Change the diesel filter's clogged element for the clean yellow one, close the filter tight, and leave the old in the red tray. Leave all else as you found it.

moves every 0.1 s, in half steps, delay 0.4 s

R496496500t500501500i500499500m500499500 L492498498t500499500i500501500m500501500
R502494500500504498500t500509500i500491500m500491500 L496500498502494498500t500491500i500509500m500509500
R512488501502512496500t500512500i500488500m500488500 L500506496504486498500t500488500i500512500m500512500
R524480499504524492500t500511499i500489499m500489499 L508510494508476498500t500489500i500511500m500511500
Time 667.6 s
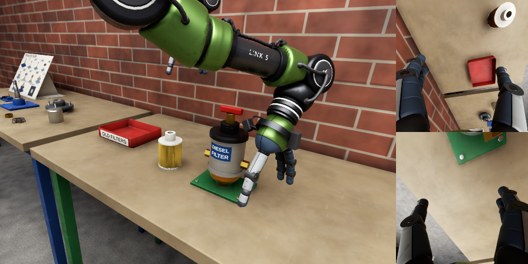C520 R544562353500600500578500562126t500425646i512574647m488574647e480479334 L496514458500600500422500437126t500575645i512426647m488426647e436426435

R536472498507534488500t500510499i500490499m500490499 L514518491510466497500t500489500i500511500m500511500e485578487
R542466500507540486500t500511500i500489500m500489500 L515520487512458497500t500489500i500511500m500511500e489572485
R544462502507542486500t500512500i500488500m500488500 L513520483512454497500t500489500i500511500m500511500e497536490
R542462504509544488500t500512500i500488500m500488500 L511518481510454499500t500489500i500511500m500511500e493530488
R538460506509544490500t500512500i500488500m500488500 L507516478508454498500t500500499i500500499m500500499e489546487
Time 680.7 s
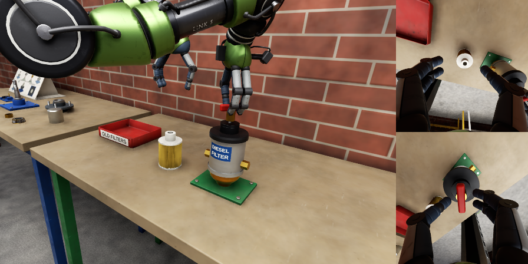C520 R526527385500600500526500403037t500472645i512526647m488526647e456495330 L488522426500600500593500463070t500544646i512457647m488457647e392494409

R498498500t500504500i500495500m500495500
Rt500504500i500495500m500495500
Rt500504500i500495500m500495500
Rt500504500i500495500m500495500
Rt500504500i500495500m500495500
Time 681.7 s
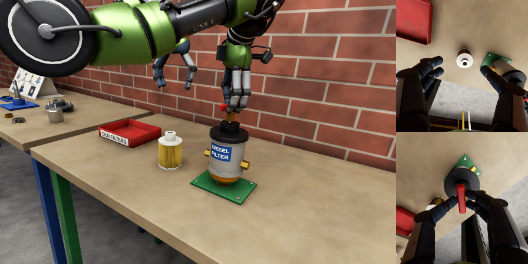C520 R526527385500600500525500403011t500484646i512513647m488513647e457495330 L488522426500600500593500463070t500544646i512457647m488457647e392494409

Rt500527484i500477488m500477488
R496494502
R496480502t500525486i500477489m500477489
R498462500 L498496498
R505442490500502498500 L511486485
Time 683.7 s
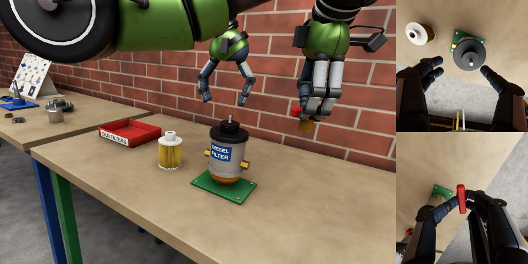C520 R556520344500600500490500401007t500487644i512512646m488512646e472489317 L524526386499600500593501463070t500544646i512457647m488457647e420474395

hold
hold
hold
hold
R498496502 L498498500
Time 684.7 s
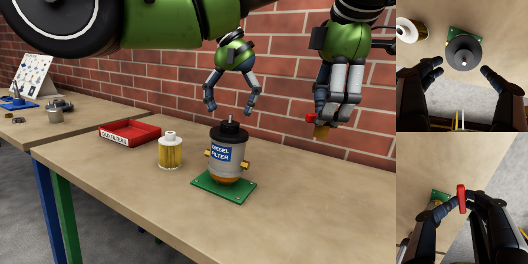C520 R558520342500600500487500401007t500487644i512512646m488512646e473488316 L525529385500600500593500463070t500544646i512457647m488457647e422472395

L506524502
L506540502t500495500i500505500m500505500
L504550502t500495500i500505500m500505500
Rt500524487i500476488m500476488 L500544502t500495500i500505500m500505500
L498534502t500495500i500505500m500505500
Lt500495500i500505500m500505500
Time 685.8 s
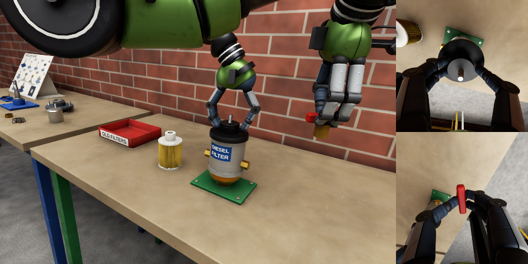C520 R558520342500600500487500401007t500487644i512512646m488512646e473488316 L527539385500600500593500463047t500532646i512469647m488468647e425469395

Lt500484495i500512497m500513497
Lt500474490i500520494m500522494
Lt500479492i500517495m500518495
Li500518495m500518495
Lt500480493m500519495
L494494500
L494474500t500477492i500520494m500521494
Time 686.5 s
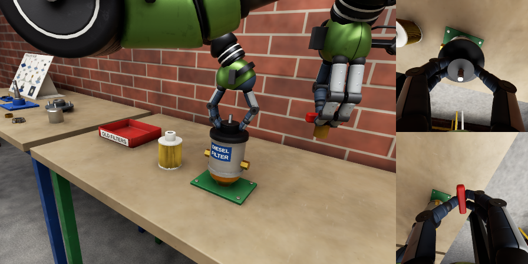C520 R558520342500600500487500401007t500487644i512512646m488512646e473488316 L527539385500600500593500463038t500527645i512472647m488471647e425469395

L496448500t500476491i500521493m500522493
L496412500
L494388500
L490372499t500475490i500522493m500523493
L480378497500502500500t500472489i500524492m500525492
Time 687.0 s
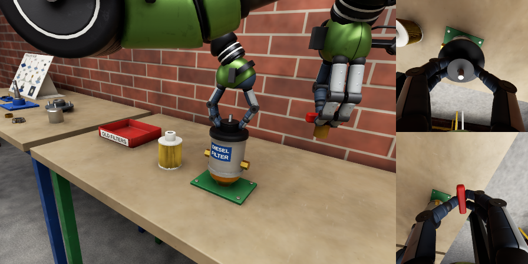C520 R558520342500600500487500401007t500487644i512512646m488512646e473488316 L527536385500600500593500463038t500527645i512472646m488471647e424470395

L452432490500506502500
L423496480500510502500
L401552475500512502500
L397576473500512500500
L399586475500510500500
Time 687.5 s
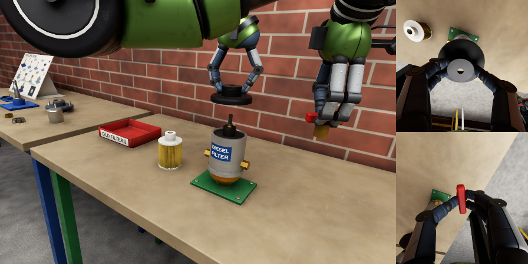C520 R558520342500600500487500401007t500487644i512512646m488512646e473488316 L525513385501600500593499462038t500527644i512472646m488471646e422472394

L401588475500510500500
L407592475500510500500
L411596475500512500500
L419604478500510502500
L425610482500508502500
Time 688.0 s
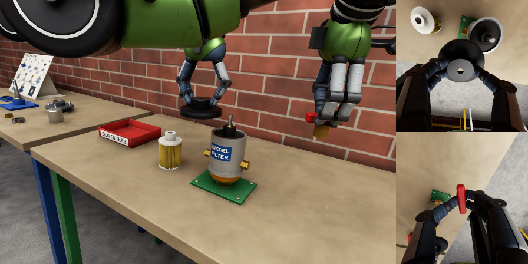C520 R558520342500600500487500401007t500487644i512512646m488512646e473488316 L504528379500600500589500455038t500527644i512472646m488471646e403488393

L437616485500506500500
L449620487500506500500
L462620490
L474616495
L484596497
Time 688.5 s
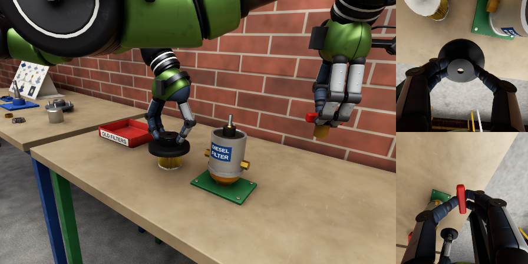C520 R558520342500600500487500401007t500487644i512512646m488512646e473488316 L487553374500600500586500448038t500527644i512472646m488471646e387497393

L490572499
L496540500
L496516500500502498500
L498502500
hold
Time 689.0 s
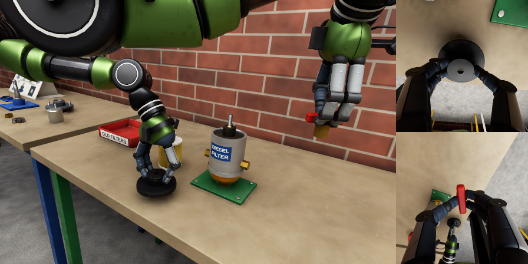C520 R558520342500600500487500401007t500487644i512512646m488512646e473488316 L483573373499600500585501447038t500527644i512472646m488471646e384498393

hold
Lt500479493i500519495m500519495
L498498500t500493498i500507499m500507499
L498496500t500501500i500499500m500499500
Rt500523488 Lt500502500i500498500m500498500
Lt500502500i500497500m500497500
L496492502t500503500i500496500m500496500
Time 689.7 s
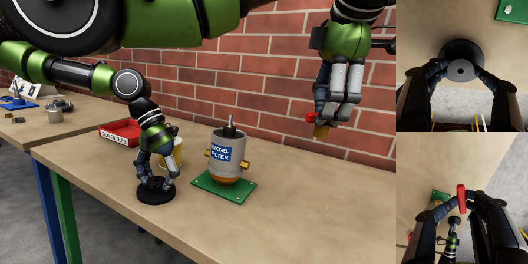C520 R558520342500600500487500401007t500487644i512512646m488512646e473488316 L483576373500600501585500447038t500527645i512472646m488471646e385498393

L498472502t500506500i500495500m500495500
L502446502m500497500
L510414503500498500500
L520392507500496500500
L537382512500494500500t500501501
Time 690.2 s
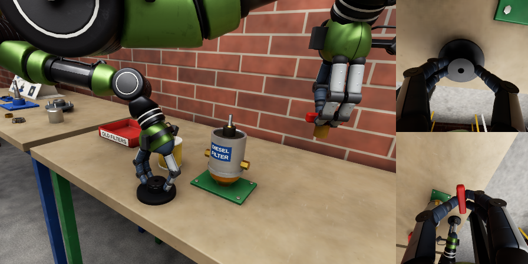C520 R558520342500600500487500401007t500487644i512512646m488511646e473488316 L483574373500600500585500447049t500532645i512467647m488466647e384498393

L555382517500492500500
L575394522500490500500
L589406527500490500500
L603422529500488500500
L611432532500486500500
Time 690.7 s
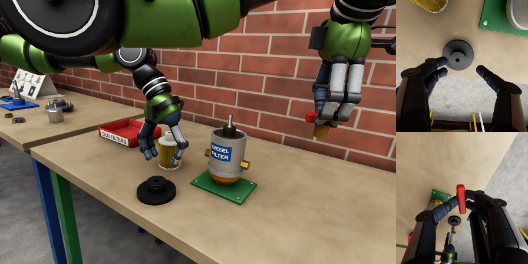C520 R558520342500600500487500401007t500487644i512512646m488511646e473488316 L489553375500600500586500449054t500536645i512465647m488465647e387497393

L614442534500486500500
L612446534500486500500
L599458529500488500500
L577468524500490498500
L545482514
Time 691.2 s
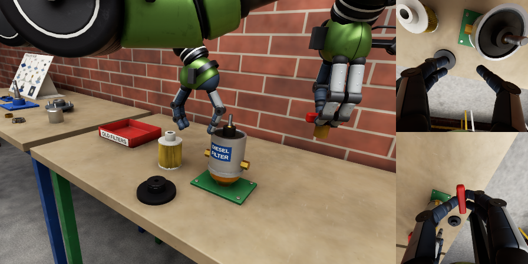C520 R558520342500600500487500401007t500487644i512512646m488511646e473488316 L514536382500600500591500458054t500536646i512465647m488465647e408485394

hold
L502494502
hold
hold
hold
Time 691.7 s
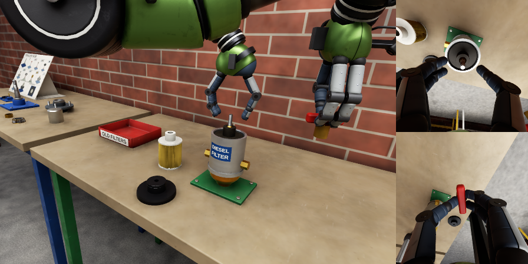C520 R558520342500600500487500401007t500487644i512512646m488511646e473488316 L527531385499600500593500463054t500536646i512465647m488465647e423470395

L496510500t500495500i500505500m500505500
L496524498
L496542498t500495500i500505500m500505500
L496550500t500494500i500505500m500505500
L496546500t500494500i500505500m500505500
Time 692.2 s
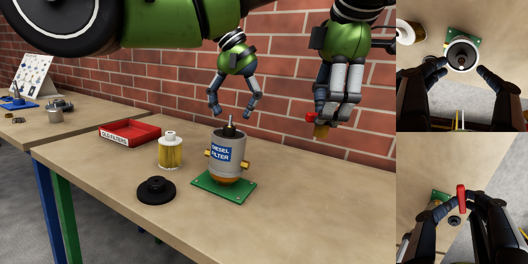C520 R558520342500600500487500401007t500487644i512512646m488511646e473488316 L527531385500600500593500463053t500535646i512466647m488466647e423470395

L494534500t500494500i500505500m500505500
L494518500t500494500i500505500m500505500
Lt500494500i500505500m500505500
Lt500494500i500505500m500505500
Lt500494500i500505500m500505500
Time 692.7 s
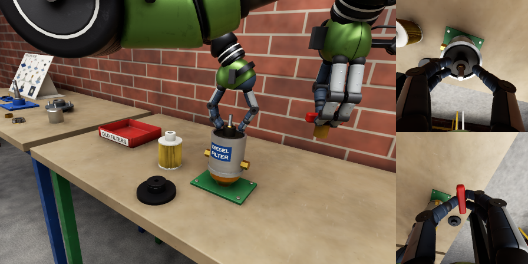C520 R558520342500600500487500401007t500487644i512512646m488511646e473488316 L527541385500600500593500463034t500526646i512475647m488474647e425468395

Lt500499500i500505500m500502500
Lt500497499i500501500
Lt500487495i500508497m500510497
Lt500476489i500516493m500518493
Lt500470484i500523490m500524490
Li500522491
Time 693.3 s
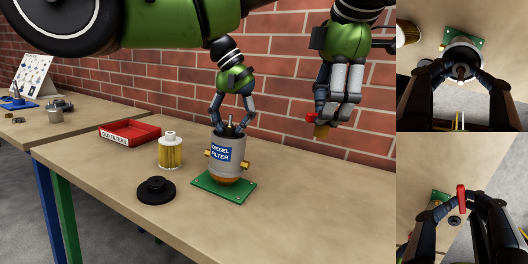C520 R558520342500600500487500401007t500487644i512512646m488511646e473488316 L527542385500600500593500463025t500521646i512480647m488478647e425468395

Ri500475487 Lt500472486
L496492502t500473486
L496472502502500504500
L496444500502500506500
L496408500
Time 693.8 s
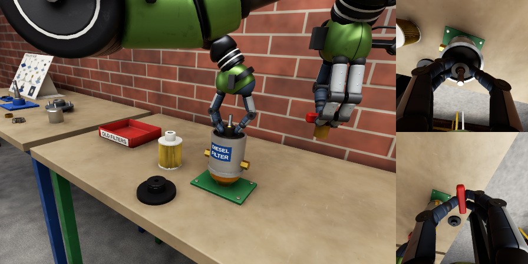C520 R558520342500600500487500401007t500487644i512512646m488511646e473488316 L527542385500600500593500463020t500518645i512481646m488480646e425468395

L496384500502500502500
L494366500
L496360500
L496360500
L494366504
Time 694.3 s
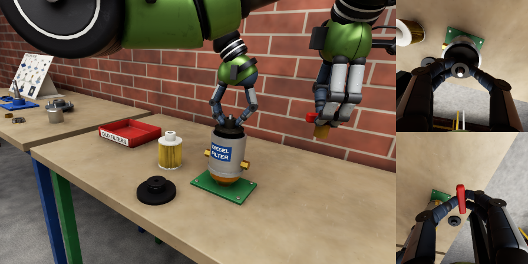C520 R558520342500600500487500401007t500487644i512511646m488511646e473488316 L527532385497600501593503463020t500518644i512481646m488480646e425468394

L475388519
L454420540
L429464562
L412502578
L403526587
